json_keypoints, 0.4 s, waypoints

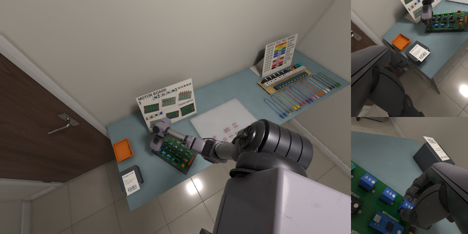R 401 -235 45, 1 3 -100, 10 99 3, 10, tips 15 34 124, 22 60 125, 5 59 125, -12 43 56, -28 40 50. L 346 280 370, -23 8 -97, -55 81 20, 96, tips 15 12 123, 26 -105 124, 5 -106 125, -16 -106 122, -40 -102 103. Base. Head -64 60. Camera 189 -60 936, 22 -45 -87, -90 -44 0
{"right": {"points": [399.7, -238.0, 165.1, 399.1, -249.9, 44.8, 402.1, -220.0, 45.6], "thumb": [15.4, 34.3, 123.7], "index": [21.6, 59.6, 125.4], "middle": [5.0, 59.1, 124.9], "ring": [-11.8, 42.6, 55.6], "little": [-27.7, 40.0, 50.4]}, "left": {"points": [374.2, 270.4, 486.3, 314.4, 327.0, 381.5, 378.0, 232.7, 358.5], "thumb": [15.1, 12.0, 123.1], "index": [25.9, -105.5, 124.4], "middle": [5.0, -106.2, 125.3], "ring": [-16.1, -106.3, 121.7], "little": [-39.7, -102.0, 103.2]}, "base": [0.0, 0.0, 0.000], "head": [-1.118, 1.049]}

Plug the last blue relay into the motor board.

{"right": {"points": [399.7, -238.1, 165.1, 399.0, -250.9, 44.7, 402.1, -219.0, 45.6], "thumb": [15.4, 33.3, 123.7], "index": [21.6, 60.8, 125.5], "middle": [5.0, 60.2, 124.9], "ring": [-11.6, 42.7, 55.5], "little": [-27.4, 39.7, 50.6]}, "left": {"points": [374.6, 270.2, 485.8, 314.8, 326.7, 381.0, 378.4, 232.5, 358.0], "thumb": [15.0, 12.0, 123.1]}, "base": [-0.2, 0.1, 0.000], "head": [-1.111, 1.050]}
